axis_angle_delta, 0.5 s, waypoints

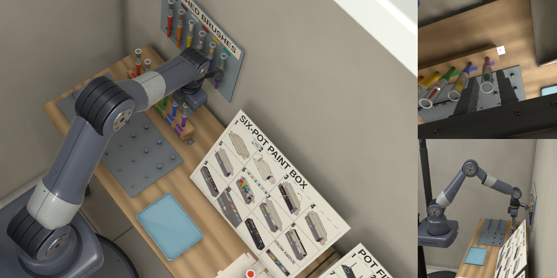R 586 80 159, 0 0 -100, -3 -100 0, 30. Base. Camera 8 -443 1509, 37 27 -89, 74 -66 11

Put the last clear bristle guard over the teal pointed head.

position: -0.5 4.4 6.0; rotation: 0.38 -0.31 -0.87 0.8; gripper: 7.0
base: 0.0 0.0 0.0
